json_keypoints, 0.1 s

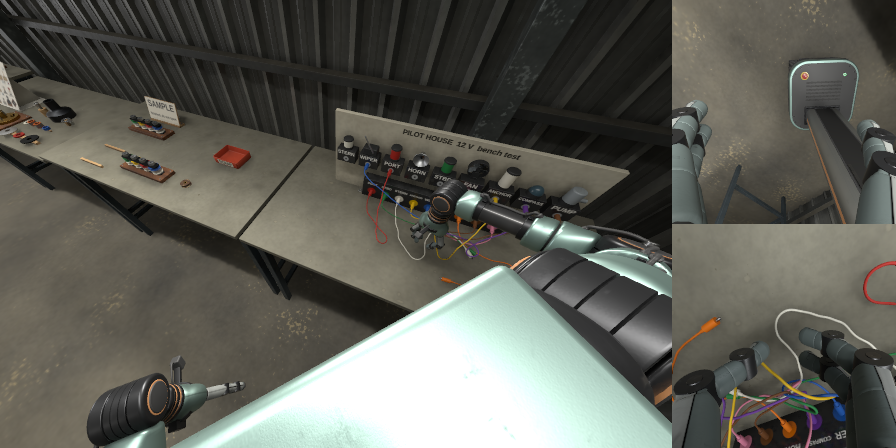R 357 -488 140, 2 -7 -100, 97 24 0, 25, tips 0 -22 146, 12 21 147, -12 21 147. L 232 246 132, 0 -1 -100, -9 -100 1, 126, tips 0 75 145, 12 -74 147, -12 -74 147. Base. Head -26 53. Camera 118 -34 798, 54 -26 -80, -44 -90 0
{"right": {"points": [354.6, -479.3, 260.1, 334.6, -493.2, 140.4, 378.7, -482.1, 140.4], "thumb": [0.0, -21.7, 145.7], "index": [11.5, 21.1, 146.7], "middle": [-11.5, 20.7, 146.6]}, "left": {"points": [232.6, 247.9, 251.6, 225.8, 173.6, 132.6, 238.5, 319.1, 130.6], "thumb": [0.0, 75.1, 145.4], "index": [11.5, -74.1, 146.5], "middle": [-11.5, -74.1, 146.5]}, "base": [0.0, 0.0, 0.000], "head": [-0.451, 0.931]}

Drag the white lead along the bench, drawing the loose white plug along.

{"right": {"points": [376.9, -505.4, 255.1, 359.0, -519.5, 135.0, 399.0, -497.1, 135.2], "thumb": [0.0, -22.0, 145.7], "index": [11.5, 20.6, 147.0], "middle": [-11.5, 21.4, 146.9]}, "left": {"points": [232.2, 248.0, 251.6, 225.4, 173.8, 132.6, 238.1, 319.3, 130.7]}, "base": [0.2, -0.2, 0.000]}
